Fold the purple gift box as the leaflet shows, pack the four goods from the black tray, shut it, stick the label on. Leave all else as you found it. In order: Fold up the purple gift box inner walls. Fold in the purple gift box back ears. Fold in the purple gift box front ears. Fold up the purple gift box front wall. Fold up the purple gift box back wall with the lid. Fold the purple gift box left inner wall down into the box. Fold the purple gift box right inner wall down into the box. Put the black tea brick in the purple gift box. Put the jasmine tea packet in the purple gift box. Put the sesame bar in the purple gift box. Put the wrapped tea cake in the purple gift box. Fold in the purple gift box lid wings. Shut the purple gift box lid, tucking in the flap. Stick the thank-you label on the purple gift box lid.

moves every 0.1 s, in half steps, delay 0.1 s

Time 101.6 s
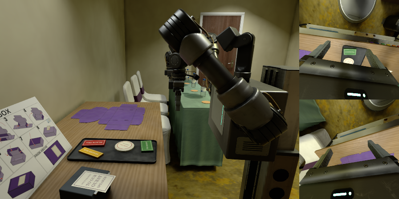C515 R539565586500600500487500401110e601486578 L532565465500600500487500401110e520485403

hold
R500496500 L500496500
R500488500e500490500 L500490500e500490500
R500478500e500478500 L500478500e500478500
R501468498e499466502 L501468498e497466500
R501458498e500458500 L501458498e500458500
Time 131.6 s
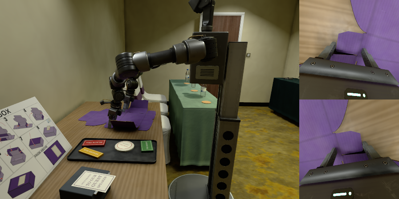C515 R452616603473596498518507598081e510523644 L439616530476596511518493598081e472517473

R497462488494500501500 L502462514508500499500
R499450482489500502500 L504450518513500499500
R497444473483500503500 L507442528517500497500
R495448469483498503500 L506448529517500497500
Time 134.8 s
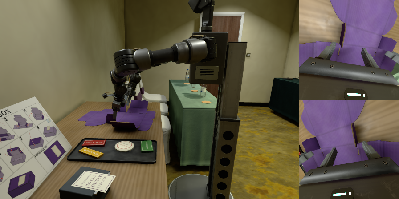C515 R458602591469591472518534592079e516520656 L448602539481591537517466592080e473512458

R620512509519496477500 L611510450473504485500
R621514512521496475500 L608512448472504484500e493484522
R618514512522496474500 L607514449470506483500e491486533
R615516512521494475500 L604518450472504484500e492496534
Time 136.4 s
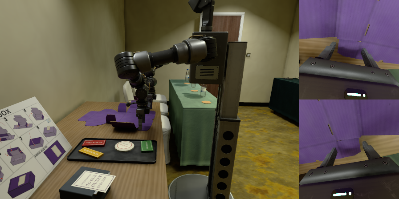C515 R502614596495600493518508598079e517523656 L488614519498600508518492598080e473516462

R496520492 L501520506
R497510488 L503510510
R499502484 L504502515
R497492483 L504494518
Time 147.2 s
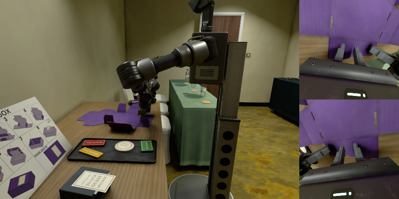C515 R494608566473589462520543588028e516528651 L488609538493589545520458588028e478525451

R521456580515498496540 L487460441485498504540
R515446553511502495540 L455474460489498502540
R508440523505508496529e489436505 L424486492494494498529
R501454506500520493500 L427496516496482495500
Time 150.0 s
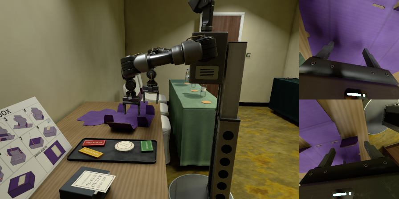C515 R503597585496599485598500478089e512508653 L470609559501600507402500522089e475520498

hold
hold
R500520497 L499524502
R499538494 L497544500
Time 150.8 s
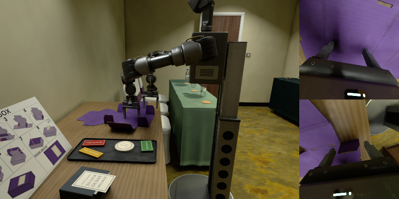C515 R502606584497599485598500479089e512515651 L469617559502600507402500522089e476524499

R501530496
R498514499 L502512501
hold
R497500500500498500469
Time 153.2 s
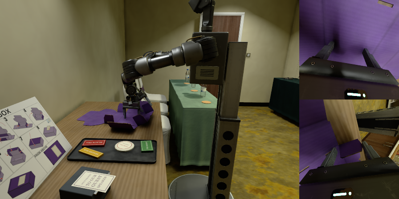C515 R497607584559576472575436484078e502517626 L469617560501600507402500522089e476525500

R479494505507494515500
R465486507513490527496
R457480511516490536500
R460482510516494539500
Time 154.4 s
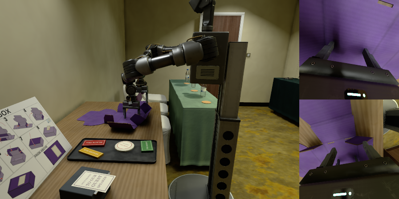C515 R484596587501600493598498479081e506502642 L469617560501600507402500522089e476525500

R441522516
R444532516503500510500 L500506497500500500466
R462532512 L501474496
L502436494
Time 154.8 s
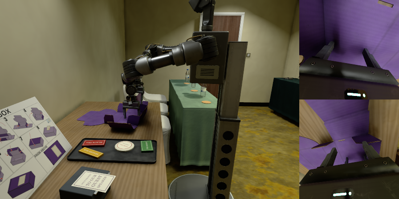C515 R473598590493600494597505478079e505502641 L469617559501600507402500522089e476525500

L505404489e475422479
L517400483500500500465e476412475
L540420470501500498500e480418460
L560448459504500498488e486444452
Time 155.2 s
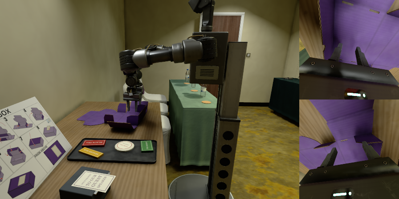C515 R472598590493600494597506478079e505502641 L472600557501600507402499522035e473513496

L568486455504500498500e492478454
L564514460504500498500e497510463
L543544475502500497500e501532478
L520558490
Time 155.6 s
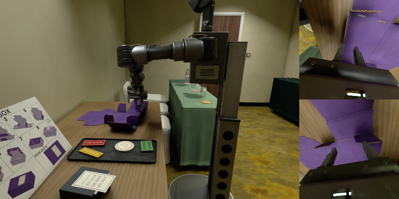C515 R472598590492600494597506478079e505502641 L484598549501599510402499522029e471507487

L504546498
L502520501
L500504500
L500500500500500500471
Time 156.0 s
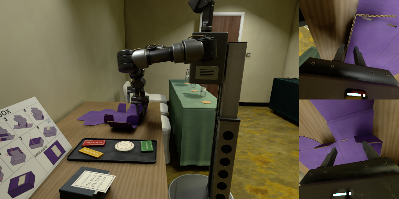C515 R472599590492600494597506478079e505502641 L485605548502599510402500522029e471513486

hold
hold
hold
hold
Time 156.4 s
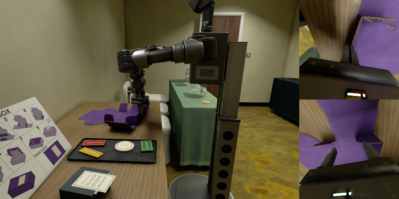C515 R472599590492600494597506478079e505503641 L485605548503599510402500522003e471513486

hold
R503504500499500502510
R489488502497500500500 L497504500500498497500
R471472506494500498500 L496506502499496494500
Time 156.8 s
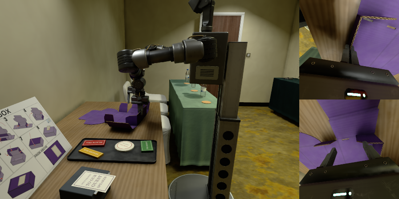C515 R472599590492599494597507478088e505503641 L485605548503599510403500523003e471513487

R437470515489498495500
R408480524486498492500e489488477
R391500529
R394514529494500498500
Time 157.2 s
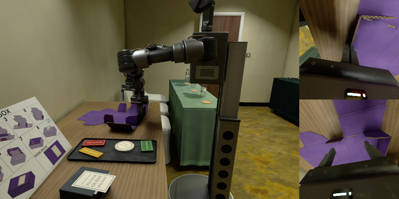C515 R459594594496599487598501479089e505500640 L485605548504599510402502522003e471513487

R431516519
hold
hold
hold
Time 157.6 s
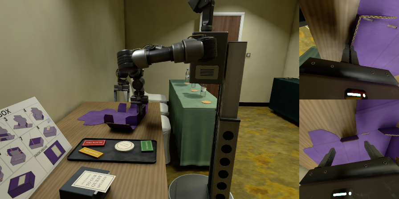C515 R447596597497599485598500479089e502503630 L485605548504599510402502522003e471513487

hold
R498522499
R498540499501502498500
R500552497
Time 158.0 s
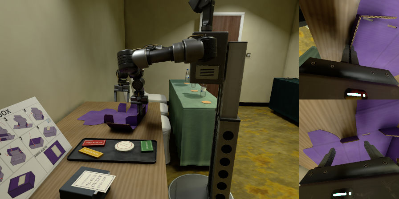C515 R447599597497599485598500479089e502504630 L485605548504599510402502522003e471513487

R500550497502502501500
R501552498502502501500
R498548499
R498532499
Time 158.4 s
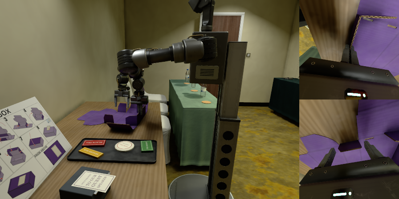C515 R447609597497599486597500477089e501511627 L485605548504599510402502522003e471513487

R500514500
hold
R500500500500500500469
hold
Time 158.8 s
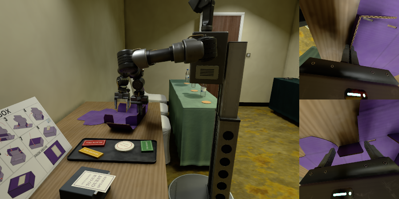C515 R447612597496599486597500477089e501514625 L485605548504599510402502522003e471513487

hold
hold
hold
hold
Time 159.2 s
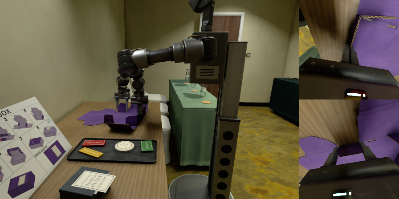C515 R447612597496599486597501477066e501514625 L485605548504599510402502522003e471513487

R500502500502500501500
R503498500503500512500
R506494499507500528500
R511490498507500538490
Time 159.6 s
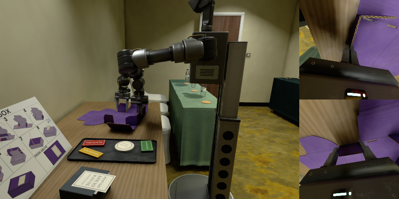C515 R447611597491599488597507477066e502513627 L485605548504599510402502522003e471513487

R512490497508500540500e520488567
R512490497506500539500
R512490497509498539500
R514492495509498539500
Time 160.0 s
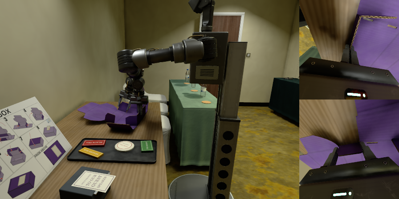C515 R449609596464593494591534478066e506511641 L485605548504599510402502522003e471513486

R514492495508498540500
R514494495508498540500
R515494496507500538511
R510496497505500524500
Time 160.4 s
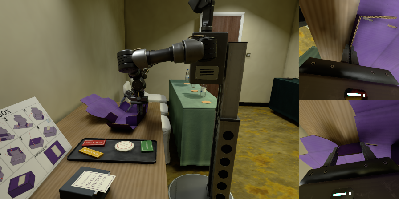C515 R452607596440580499579559481066e509514647 L485605548504599510402502522003e471513486

hold
R501500498
hold
hold
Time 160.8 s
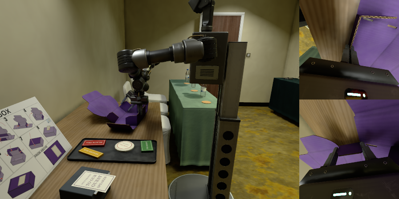C515 R453607595435576501575564482066e510516648 L485605548504599510402502522003e471513486

hold
hold
R504500498501500498506
R516494495501504486500e491488486
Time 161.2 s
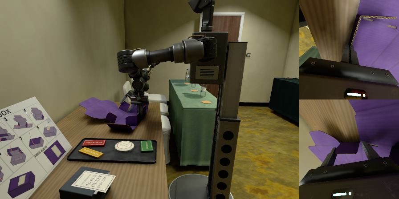C515 R453607595435576501574564482083e510516648 L485605548504599510402502522003e471513486

R530486492500508473496e485478477
R536484492499510464500e482470474
R538486493500508460500
R532490494496504458500
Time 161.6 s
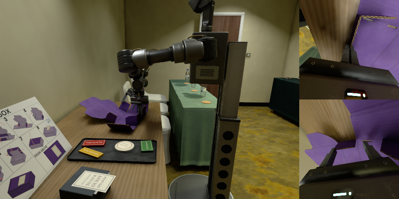C515 R457603594448585503583552478082e508512645 L485605548504599510403502522003e471513486

R528492496495500456500
R524494498492498457500
R524492495492498457500
R524494495490498456500
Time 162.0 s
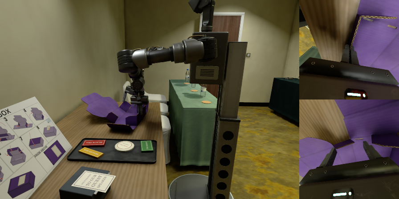C515 R461600594471596500593529476082e506507643 L485605548504599510403502522003e471513486

R528494493490496456488
R532496494489496457500
R538500493490496460485
R543510492492498467500
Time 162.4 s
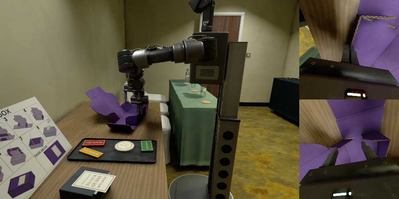C515 R466596593495600494597503477066e505504640 L485605548504599510403502522003e471513486

R546520492495498474500
R545526493
R538532496499500492496
R521534498501502506500
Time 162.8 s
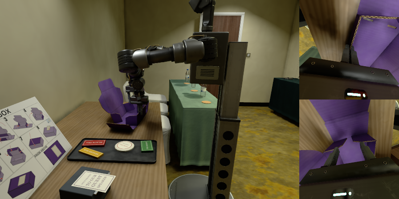C515 R473597591507599492597492478060e505504639 L485605548504599510402501522003e471513487

R507534498504502515500e508514513
R498528499502502514500
hold
L497506498
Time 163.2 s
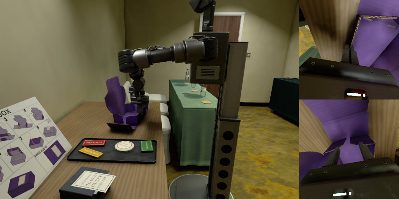C515 R475599590496600494597502477059e506506642 L485605548504599510402501522003e471513487

R494520501499500494500
hold
R497520500
R497520500499500494494
R500520500
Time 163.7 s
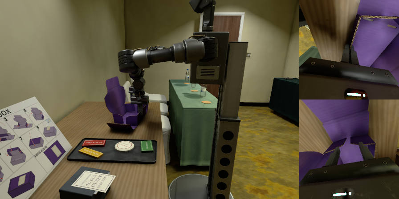C515 R475599590496600494597503477060e506506642 L485605548504599510402501522003e471513487

R503520500
hold
R504516501
hold
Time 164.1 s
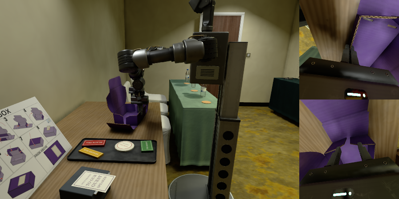C515 R476600590496600494597502477052e506506642 L485605548504599510402502522003e471513487

hold
hold
L497506498498500499522
hold
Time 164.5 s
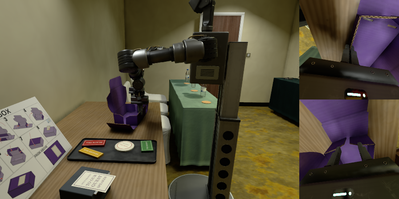C515 R476600590497600494597502477052e506506642 L485605548504599510402502522003e471513487

hold
hold
L499484502501500498503
L499454502
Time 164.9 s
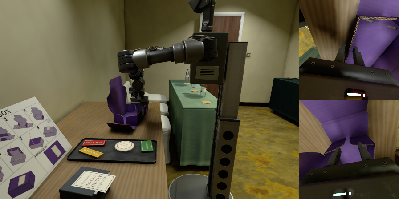C515 R476600590497600494597501477052e506506642 L485606548504599510402502522025e471513487

L495434494502504501500
L489434477502514504500
L483454453504528508500
L476474428506544512500
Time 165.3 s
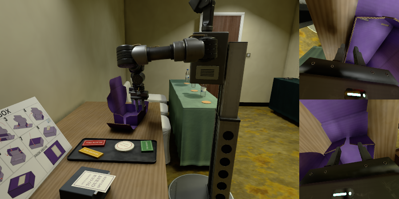C515 R476600590497600494597501477052e506506642 L485595546504599511403501525028e470506483

R500514500500500497508 L471488411509554514500
R500512500 L468492405511558515500
R500510500500500497516 L459498408511562518472e522488372
R500510497 L444506414515568521500
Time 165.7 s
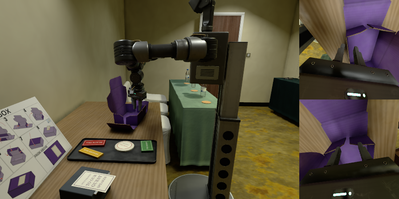C515 R476600590497600494597501477058e506506642 L480591531499599516417490555028e471502463

R499514494500500497509 L428514420518574523500
R498512489 L422518420519574524500
R499514484500498497509 L422518418521574525500
R497512480 L424514417523570527500
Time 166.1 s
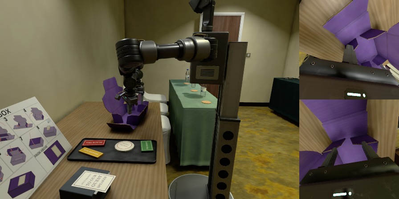C515 R476598590497600494597502476076e506505642 L468592514495596529455472585000e478503438

R497516483 L426512421524564525500
R497516483 L432512427525558523500e540508442
R499516492498500496500 L441522442525548521500e524510468
L457538461522536514500e510522490
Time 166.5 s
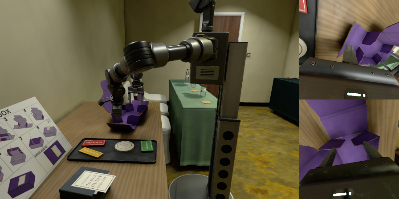C515 R475598586497600494597502477084e504505639 L453595499496589546500454589000e488506421

R500514500 L475560484518522509500
L491576506515510503500
L498568513510502500500
L500538510
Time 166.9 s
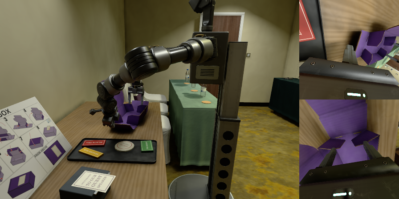C515 R475598585497600494597502477085e504505638 L448605494499581558519443580000e490512421

L499512504
hold
hold
L497502500
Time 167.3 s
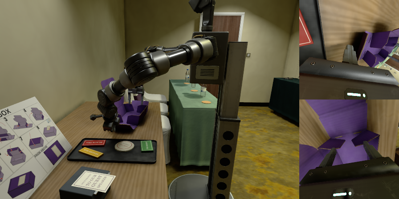C515 R475598585497600494597502477084e504505638 L448610495499580560518441579000e489516423

hold
L501508523503500500500
L508520563511500498500
L513508584517498500500
L514474572519494504500
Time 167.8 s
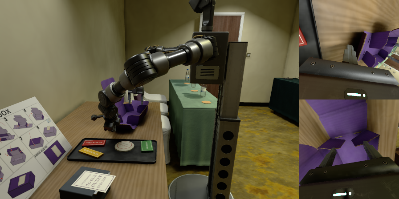C515 R475598585497600494597502477085e504505638 L449611500500578562518439577000e489518425

L508444553518490509500
L508440543516486512500
L508450546512486511522
R500516503 L508466543507488510500
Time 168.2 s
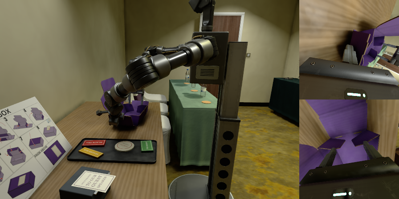C515 R475598585497600494597502477085e504505638 L451603512492570571517431570000e491520422

R500518503500500497489 L508480543504490508540
R500520503 L508492543504492508533e495510511
R502522504500500497479 L507500548502494507539e489510519
R500522503 L509506549500498503500
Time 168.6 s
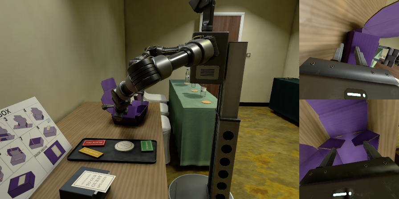C515 R475598585496600494597502477078e504506638 L453598520482567572516429569042e492521421

R500518503500502497486 L511508553500500500512
R500520503 L511508553
R500514503500500497500 L510510550494500501492
L510516547488500503500
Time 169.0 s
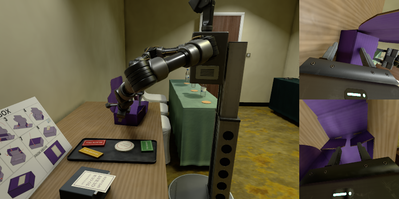C515 R475600585497600494597501477049e504507638 L455599530480566573516429569068e489524427

L508522543470500508492
L505526534444498516500
L498526523428496524497e427454643
L489528512427496528500e436458659
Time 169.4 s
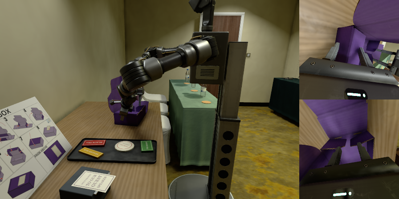C515 R475600585497600494597501477049e504507638 L457603537476577559519444581059e481523440

R500514503 L482532504439496529496e456476654
L480534500450496528500
L481530499462498522490
L482522494472498514500
